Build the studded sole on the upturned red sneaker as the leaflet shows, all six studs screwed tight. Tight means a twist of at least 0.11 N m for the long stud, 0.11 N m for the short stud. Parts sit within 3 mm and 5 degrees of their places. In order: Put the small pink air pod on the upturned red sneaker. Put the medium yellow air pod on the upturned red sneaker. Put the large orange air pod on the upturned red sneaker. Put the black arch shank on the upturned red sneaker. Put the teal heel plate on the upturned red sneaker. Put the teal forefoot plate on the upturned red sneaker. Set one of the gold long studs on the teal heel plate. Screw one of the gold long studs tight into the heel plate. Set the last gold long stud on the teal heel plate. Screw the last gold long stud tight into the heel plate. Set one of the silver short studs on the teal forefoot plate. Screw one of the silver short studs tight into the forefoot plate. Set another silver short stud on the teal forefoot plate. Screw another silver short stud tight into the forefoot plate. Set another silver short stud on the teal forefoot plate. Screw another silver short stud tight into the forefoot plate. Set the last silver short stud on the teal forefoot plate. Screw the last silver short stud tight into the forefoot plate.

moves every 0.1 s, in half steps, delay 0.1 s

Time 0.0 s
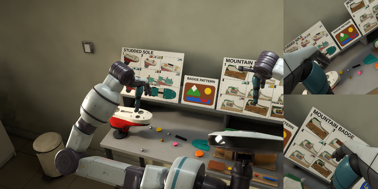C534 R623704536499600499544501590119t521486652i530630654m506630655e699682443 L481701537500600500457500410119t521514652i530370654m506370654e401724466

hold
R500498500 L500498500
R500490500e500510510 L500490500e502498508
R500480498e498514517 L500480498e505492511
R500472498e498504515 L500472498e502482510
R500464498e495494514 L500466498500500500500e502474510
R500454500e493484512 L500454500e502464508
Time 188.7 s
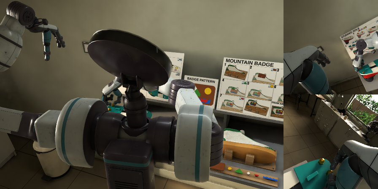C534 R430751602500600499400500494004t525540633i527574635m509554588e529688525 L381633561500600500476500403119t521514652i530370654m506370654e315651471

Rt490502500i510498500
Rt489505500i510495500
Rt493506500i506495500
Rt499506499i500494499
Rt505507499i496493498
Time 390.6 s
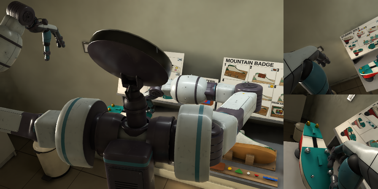C534 R484753579500600499452501588002t513542634i538572636m509556592e600687504 L381633561500600500476500403119t521514652i530370654m506370654e315651471

Rt504507499i497493498
Rt506507499i495492498
Rt506505499i496495498
Rt507504498
Rt508504498i496495497
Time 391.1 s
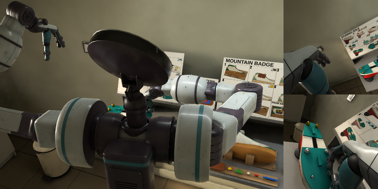C534 R484752579500600499452501588000t512546634i537568636m509556592e600686504 L381633561500600500476500403119t521514652i530370654m506370654e315651471

Rt508504497i495496496
Rt509504497i495496496
Rt509505496i495495496
Rt509505497i496494497
Rt508506497i497494497
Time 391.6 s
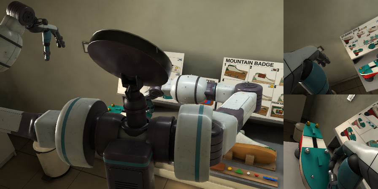C534 R484752579500600499452501588001t520542634i531572636m509556592e600687504 L381633561500600500476500403119t521514652i530370654m506370654e315651471

Ri498494497
Rt504500499i499500499
Rt503497499i499503499
Rt501496499i499504499
Rt496497499i502503499
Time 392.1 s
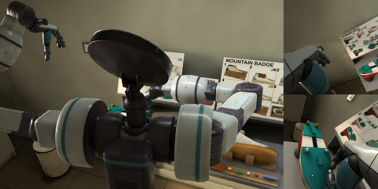C534 R484753579500600499452501588004t525540634i527574636m509556592e600687504 L381633561500600500476500403119t521514652i530370654m506370654e315651471

Rt491501500i508499500
Rt488505500i512495500
Rt489506500i509494500
Rt495506500i504494500
Rt501507499i498493498
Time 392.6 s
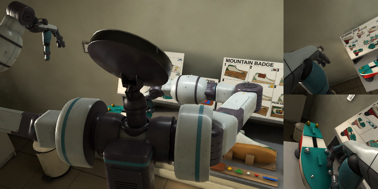C534 R484753579500600499452501588000t511543633i539571635m509556592e600687504 L381633561500600500476500403119t521514652i530370654m506370654e315651471

Rt506508499i495492498
Rt507505499
Ri496495498
Rt507504498i496496497
R500504500t508504497i496496496
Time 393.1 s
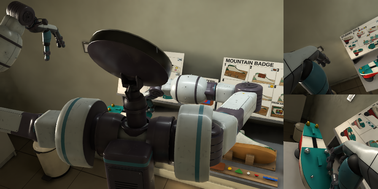C534 R484752579500600499452501588000t513546634i536568637m509556592e600686504 L381633561500600500476500403119t521514652i530370654m506370654e315651471

Rt509504497i495496496
Rt509505497i495496496
Rt509505497i495495497
Ri496494497
Rt507506497
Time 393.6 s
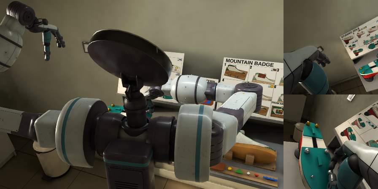C534 R484752579500600499452501588002t521542635i530572637m509556592e600687504 L381633561500600500476500403119t521514652i530370654m506370654e315651471

Rt504501499i498500499
Rt503498499i499502499
Rt502496499i499504499
Rt499497499i501503499
Rt493499500i506501500
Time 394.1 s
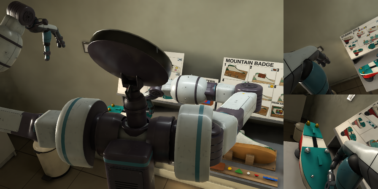C534 R484753579500600499452501588006t525539634i527575636m509556592e600687504 L381633561500600500476500403119t521514652i530370654m506370654e315651471

Rt489503500i511497500
Rt488506500i511494500
Rt493507500i506494500
Rt499507499i500494499
Rt505508499i496493498
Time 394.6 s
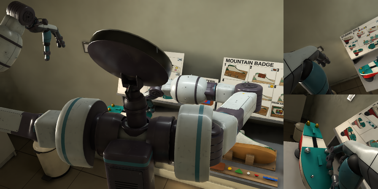C534 R484753579500600499452501588000t511545633i539570636m509556592e600687504 L381633561500600500476500403119t521514652i530370654m506370654e315651471

Rt506507498i495493497
Rt506505499i496495498
hold
Rt507504498
Ri497495497
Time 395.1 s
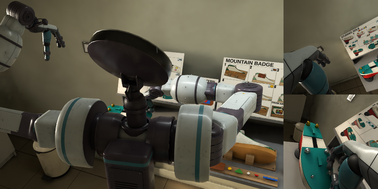C534 R484752579500600499452501588000t513546634i536569636m509556592e600686504 L381633561500600500476500403119t521514652i530370654m506370654e315651471

hold
Rt506505497i496495496
Rt506505497
hold
Rt505506497i498494497
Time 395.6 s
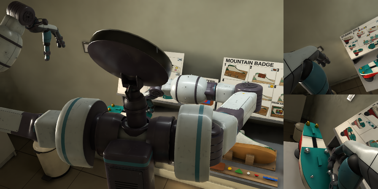C534 R484752579500600499452501588000t516544634i534570636m509556592e600686504 L381633561500600500476500403119t521514652i530370654m506370654e315651471

Rt503506497i499495497
Rt500501498i501499498
Rt497498499i502502499
Rt498497499i502503499
Rt501496500i499504500
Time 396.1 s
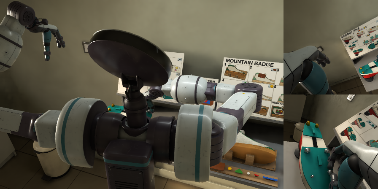C534 R484753579500600499452501588000t515543633i535571635m509556592e600687504 L381633561500600500476500403119t521514652i530370654m506370654e315651471

Rt505496500i495504500
Rt508497500i493503500
Rt499500500i501500500
Rt501500500i499501500m500499500
Rt503500500i496502500m500498501
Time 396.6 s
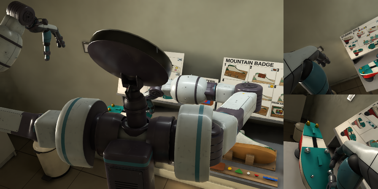C534 R484753579500600499452501588007t519539633i532576635m509556592e600687504 L381633561500600500476500403119t521514652i530370654m506370654e315651471

hold
R500500500500494500500t504499500i497502500
R500500500502480499500t501498500i498503500
R501500502502468499500
R499500503500462500500e507476501
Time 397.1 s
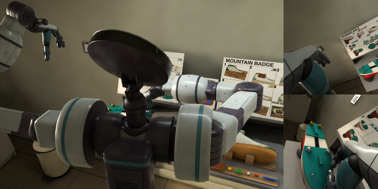C534 R484752579501600500444500583009t524537633i526579635m509554593e600686504 L381633561500600500476500403119t521514652i530370654m506370654e315651471

R498502501498468501500
R500504500498482501500
R499508498
hold
R500502500
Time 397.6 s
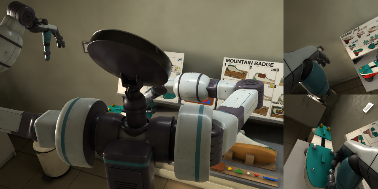C534 R484754579500600500429501571010t524537633i526580635m509554593e601683504 L381633561500600500476500403119t521514652i530370654m506370654e315651471

hold
hold
Rt500504500i500497500
Rt500506500i500495500
hold
Ri501495500
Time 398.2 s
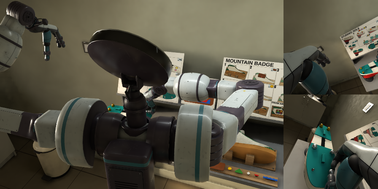C534 R484754579500600500429500571006t524540633i526578636m509554593e601683504 L381633561500600500476500403119t521514652i530370654m506370654e315651471

Rt500497500i500495500
Ri500495500
Rt501502498i501497498m500500499
Rm500500498
Rt501505499i501497498m500500497
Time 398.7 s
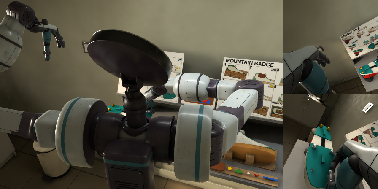C534 R484754579500600500429500571004t524539633i527573636m509554593e601683504 L381633561500600500476500403119t521514652i530370654m506370654e315651471

hold
Rm500500498
Rt500504499i500495498
Rm500500498
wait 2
Rt501505498i501494497m500500499
R500500500501506502500
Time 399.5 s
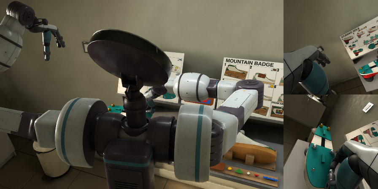C534 R484754579500600500429500571002t524541633i527573636m509554588e601683504 L381633561500600500476500403119t521514652i530370654m506370654e315651471

R500500500503518501500t501507498i501493497m500500499
R502500499502526499500
R502500499500530500500t501508497i502492496m500500499
R501500502500532500500t501509496i502490495m500500499e494510501
R502500499500532500500
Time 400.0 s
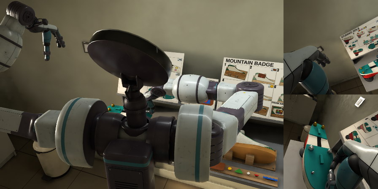C534 R484753579500600500443500582002t524541634i527573636m509554587e601686503 L381633561500600500476500403119t521514652i530370654m506370654e315651471

R502500499500532500500
R502500499500530500500t502510495i502489494m500501498
R502500499502530499500
R502500499502532499500t501512495i502488494e484510509
R502500499500532500500
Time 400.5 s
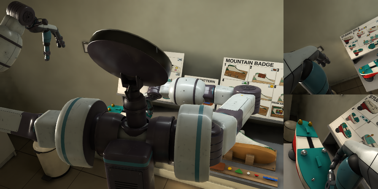C534 R485753579499600500469500595002t524541634i527573636m509555584e598690504 L381633561500600500476500403119t521514652i530370654m506370654e315651471

R502500499499530498500t501513494i502487493m500500499
R502500499499530498500
R502502499500532500500
R502500499500532500500t502514493i503486492m500500499
R502500499500530500500e475506513
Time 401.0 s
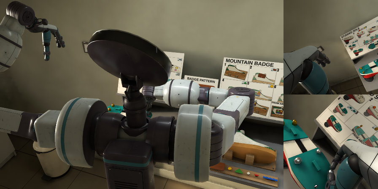C534 R485753579499600500498500600002t524541634i527573636m509555583e593693506 L381633561500600500476500403119t521514652i530370654m506370654e315651471

R502500499501526497500t502515492i503485491m500500498
R502500499501514497500
Rt502516492i501484491
hold
Rt502517491i502483490m500500499
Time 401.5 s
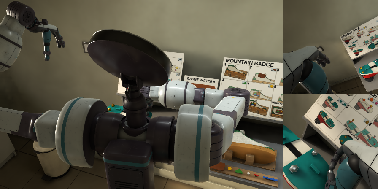C534 R485753579500600500516500599002t524542634i528573636m509555581e588695508 L381633561500600500476500403119t521514652i530370654m506370654e315651471

R500500500
Rt502519490i504482489
hold
Rt502520489i504481488m500501499
Rt502514493i503486492
Rt501504498i501496498m500499500
Rt500499500i499500500m500499501
